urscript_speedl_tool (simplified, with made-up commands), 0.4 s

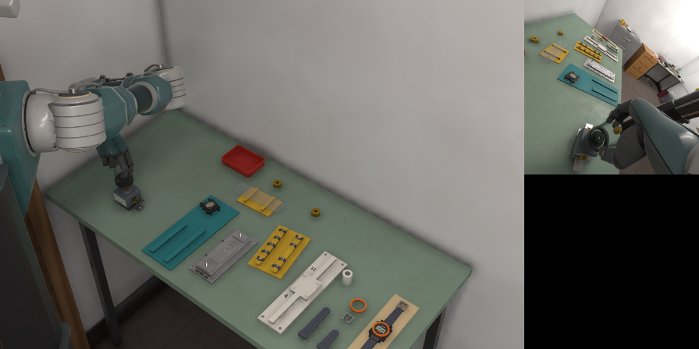R -408 1307 1455, 0 100 0, 58 0 -81, 40, tips 16 19 124, 24 75 126, 6 73 125, -10 43 56, -22 42 51. Base. Camera 2241, -1 68 74, 100 2 0

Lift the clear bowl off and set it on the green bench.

speedl(in_tool([0.002, -0.001, -0.064, 0.00, 0.00, 0.79]), a=5)
rq_move(191)
set_thumb([0.002, 0.018, -0.008])
set_index([0.000, -0.008, -0.004])
set_middle([0.000, -0.008, -0.004])
set_ring([0.000, 0.000, 0.000])
set_little([0.000, 0.000, 0.000])
set_base([0.000, 0.000, 0.000])
